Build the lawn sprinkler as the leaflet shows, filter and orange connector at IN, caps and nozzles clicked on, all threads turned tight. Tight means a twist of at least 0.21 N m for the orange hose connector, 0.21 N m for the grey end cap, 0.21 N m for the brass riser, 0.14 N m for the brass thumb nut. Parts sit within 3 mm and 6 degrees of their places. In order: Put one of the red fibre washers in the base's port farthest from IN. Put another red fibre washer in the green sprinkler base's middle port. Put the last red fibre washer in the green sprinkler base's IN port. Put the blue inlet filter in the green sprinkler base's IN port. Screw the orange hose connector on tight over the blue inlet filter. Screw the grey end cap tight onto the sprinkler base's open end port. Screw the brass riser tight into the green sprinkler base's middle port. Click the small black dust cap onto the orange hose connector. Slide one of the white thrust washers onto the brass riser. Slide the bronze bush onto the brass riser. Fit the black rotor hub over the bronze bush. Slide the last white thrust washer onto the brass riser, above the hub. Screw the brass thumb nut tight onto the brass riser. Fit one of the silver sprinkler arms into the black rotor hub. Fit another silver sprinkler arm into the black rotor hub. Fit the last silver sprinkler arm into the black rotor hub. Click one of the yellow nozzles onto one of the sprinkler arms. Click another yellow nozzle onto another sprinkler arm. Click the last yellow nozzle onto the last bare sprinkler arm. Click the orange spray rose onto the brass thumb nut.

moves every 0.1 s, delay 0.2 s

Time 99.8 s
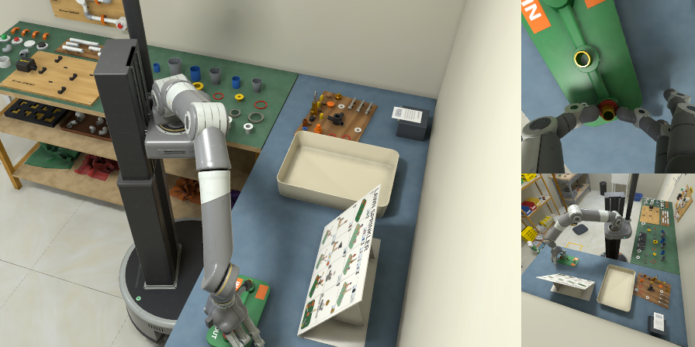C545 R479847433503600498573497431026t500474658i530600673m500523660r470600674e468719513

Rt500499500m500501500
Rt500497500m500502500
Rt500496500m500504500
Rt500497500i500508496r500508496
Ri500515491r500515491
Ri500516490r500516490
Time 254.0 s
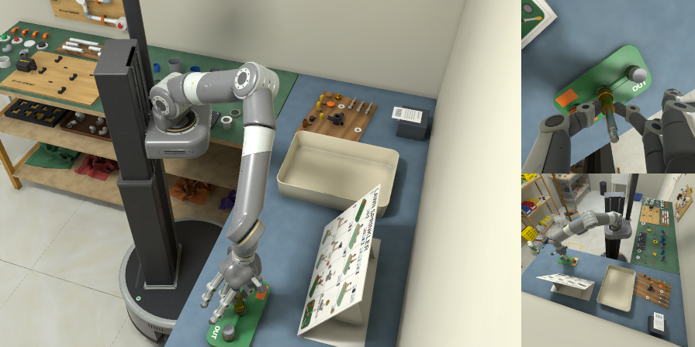C545 R486831454489599494412488454016t500478675i530602674m500518678r470594676e500710543

R500499499500556500500
R500499500500556500500
R499499499500556500500
R499499499500553500500
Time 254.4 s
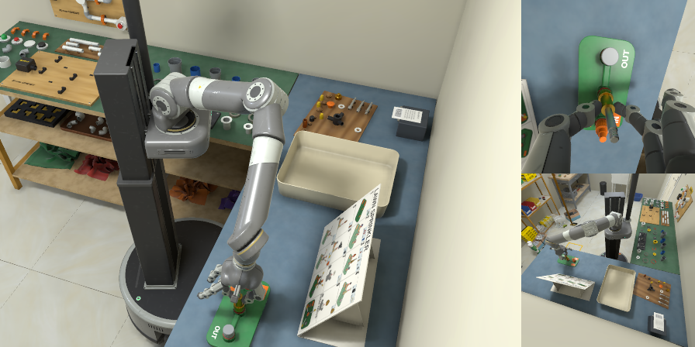C545 R486831454489599504408488537016t500478675i530602674m500518678r470594676e506723542

R499499500500548500500e504520495
R499499500500535500500
R500499500500516500500
R500499500500504500500
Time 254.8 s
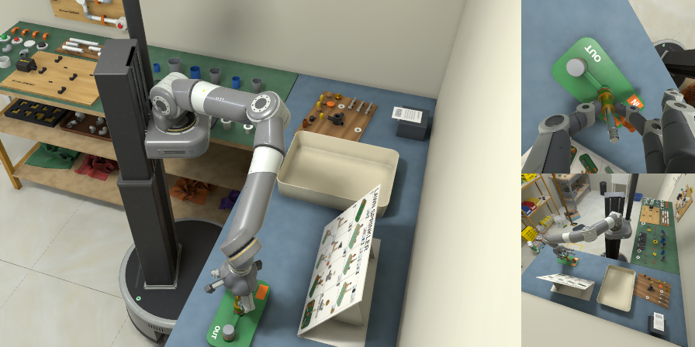C545 R486831454495599511459488591016t500478675i530602674m500518678r470594676e508733539

hold
hold
R500499500500499500500t500510497i500503498m500484494
Rt500501500i500501500m500498500
R500499500500499500500t500499500m500501500
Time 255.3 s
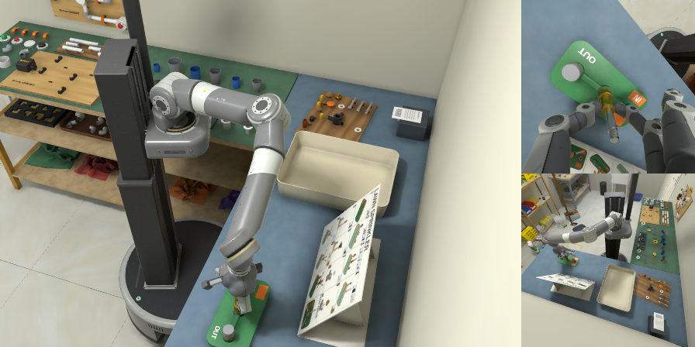C545 R486831454496599511467488594016t500478675i530602674m500518678r470594676e509734539

R500500500500496500500t500497500m500502500
R500500501500483500500t500496499m500503499
R500500501500468500500i500499501
R501500501500457500500t500498500i500504498m500503500r500506497
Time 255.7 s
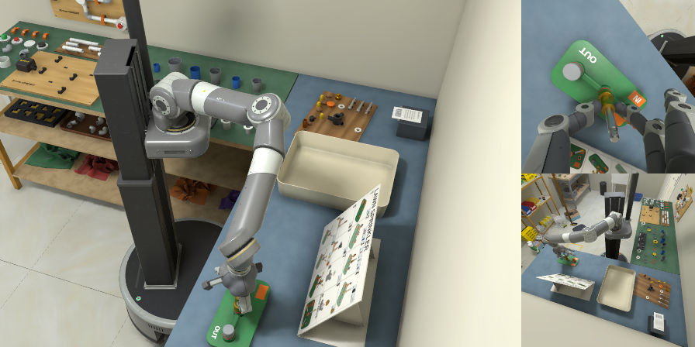C545 R486831454496599511464488593021t500477676i530602674m500521678r470594676e508734539

R500500501500450500500i500512492m500503500r500515492
R501499501500448500500i500513491r500517491
R500499501500448500500i500516488r500520487
R500499501500447500500r500517488
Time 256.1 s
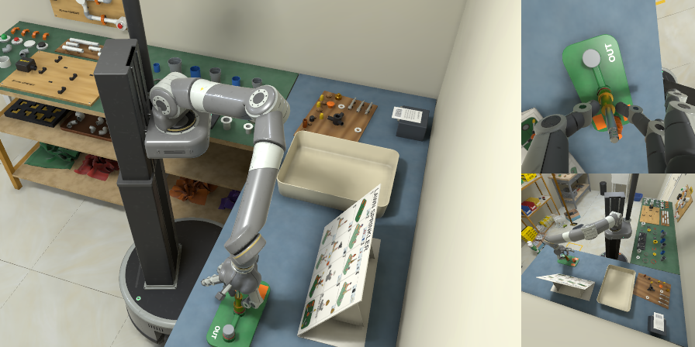C545 R486831454490599507417488554026t500474675i530606672m500523678r470599674e507727540

R500500501500447500500i500509492
R500500501499447500500r500507495
R499499501499448500500i500504496r500504497
R499499501500448500500t500499500i500503497
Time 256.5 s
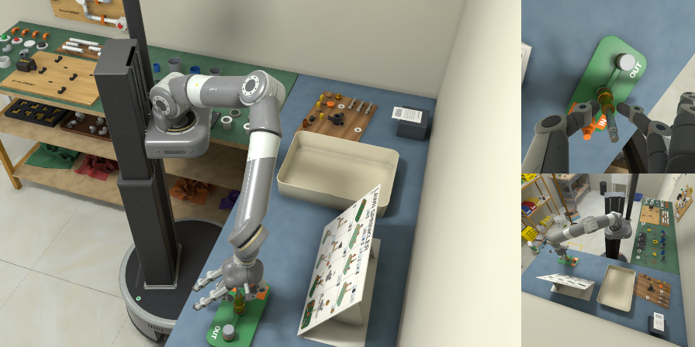C545 R486831454489599498403488477028t500473675i530621661m500525678r470621660e503716542

R499500501500448500500i500503497
R499500501500448500500
R499499501500447500500i500503497
R499499500500447500500i500503497
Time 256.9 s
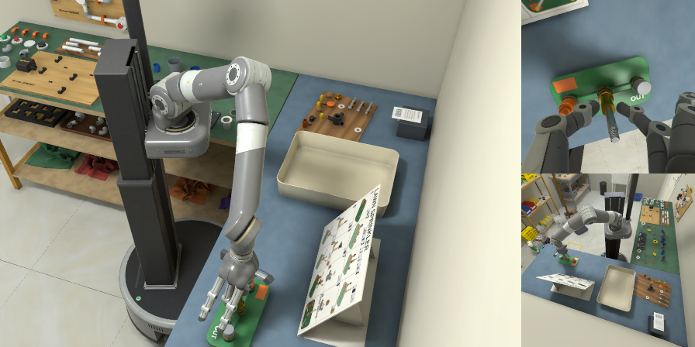C545 R486831454494599489451488414028t500473675i530619662m500525678r470625657e493704541

R499499500500448500500i500503497
R499499499500448500500
R499500500501448500500i500505496e468495484
R499500499501447500500
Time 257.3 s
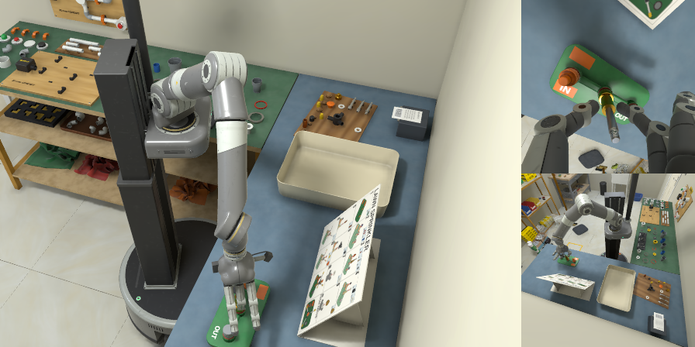C545 R486831454503599488529487405029t500473675i530616664m500525678r470625657e478695535

R499500499500447499500
R499500499500448499500i500505496
R499500499500448500500i500504496
R500500499500447500500
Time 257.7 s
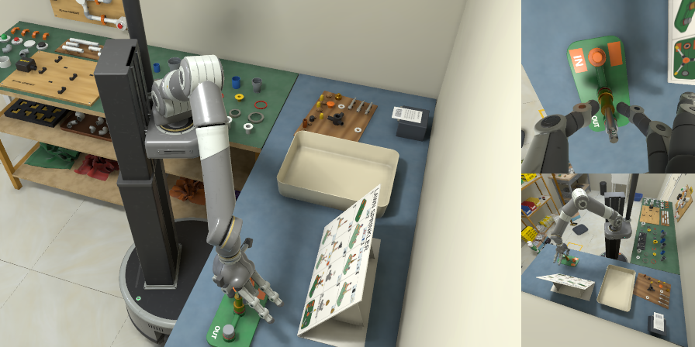C545 R486831454511599494589488456029t500473675i530620661m500525678r470625657e463694528

R501500499501447500500i500504496
R500500499501448500500i500503497
R500500500500448500500
R501500500500447500500
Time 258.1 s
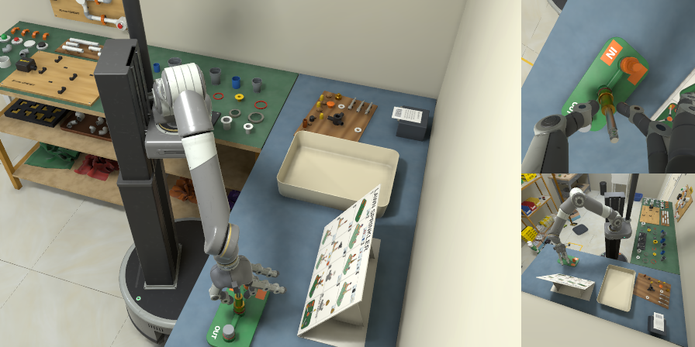C545 R486831454511599504593488535029t500472675i530620661m500525678r470625657e454697521

R501500500500448500500t500503500i500505496m500497500
R501501500500453500500t500504500m500496500
R501500500500461500500
R500500500500478500500t500504500m500496500
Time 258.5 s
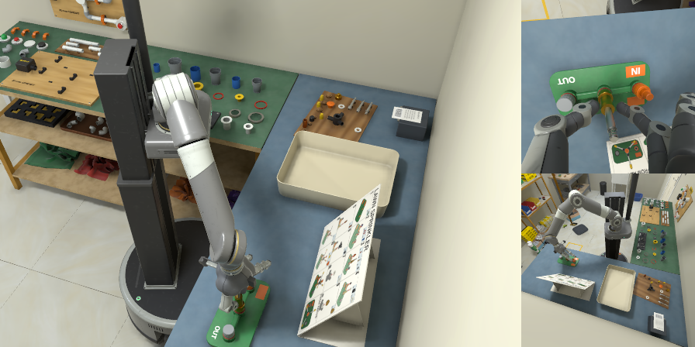C545 R486831454505599511539488591028t500473675i530620661m500524678r470625657e449702517

R500500500500496500500t500504500m500496500
R500500500500516500500m500496500e496500499
R500500501500533500500t500502499i500499501m500495498
R499500501500545500500t500509497i500496503m500484494r500495504
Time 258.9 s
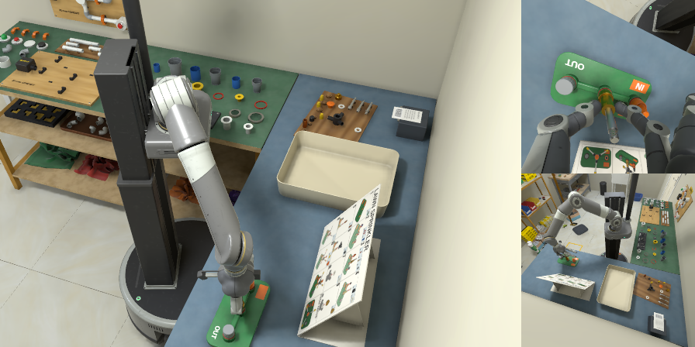C545 R486831454501599512504488599020t500477676i530625657m500520678r470625657e448703515

R500499501500551500500t500516493i500493506m500474488r500493506
R499499501500552500500t500518493i500493506m500473488r500493506
R499499501500552500500t500519493i500492506m500473488r500492506
R499499501500553500500i500492506r500492506
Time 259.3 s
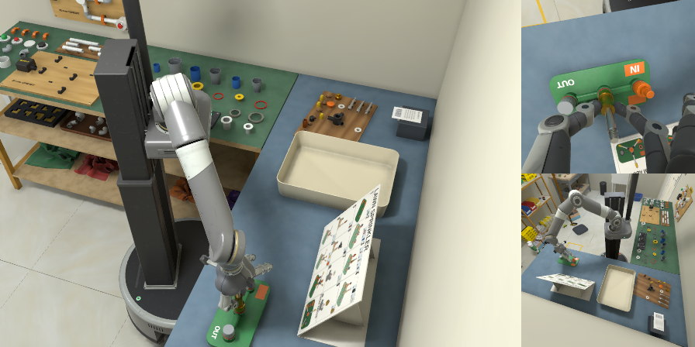C545 R486831454507599509562488578017t500478675i530621660m500518677r470621660e449701517

R500499501500553500500i500492506r500492506
R500499501500552500500i500492505r500492505
R500499501500552500500i500492505r500492505
R500499501500552500500i500493504r500492505
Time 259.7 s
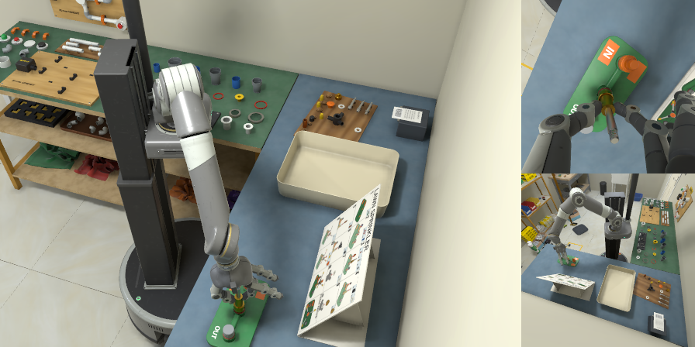C545 R486831454512599501599488509016t500479675i530612667m500518677r470612667e454696522

R500499501499552500500i500493504m500473487r500492504
R501499501499552500500
R501499501500553500500i500495503r500496502
R501499501500553500500i500496502r500495502
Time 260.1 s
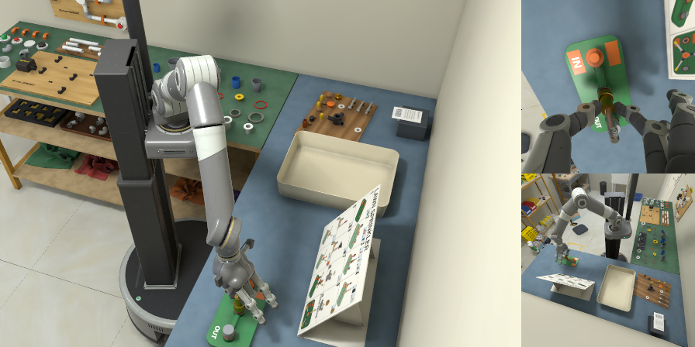C545 R486831454509599492575488435016t500479675i530604672m500518678r470603673e465694529

R500499501500552500500
R500499500500552500500
R500499500500552501500
R500499500500553501500i500498500
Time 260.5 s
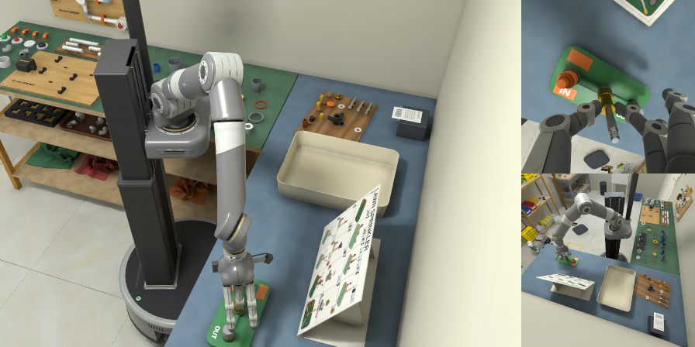C545 R486831454501599488504488401016t500479675i530598675m500518678r470596676e479696536

R500499500500553500500
R500499500500552500500
R500499500500552501500i500499501
R500500500499553501500
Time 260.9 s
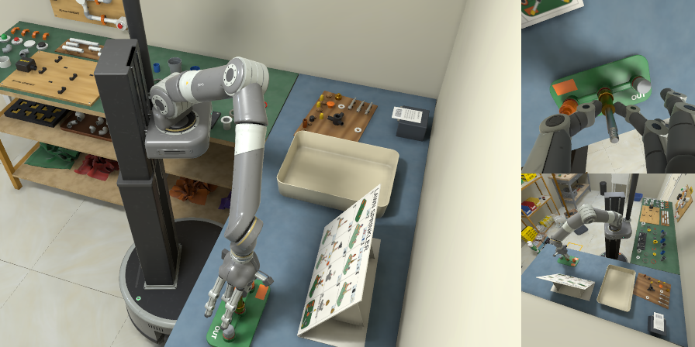C545 R486831454492599492431488429016t500479675i530596676m500518678r470595676e494705540

R500499500499552500500
R500499500500552500500
R499499500500552500500
R499499500500552500500
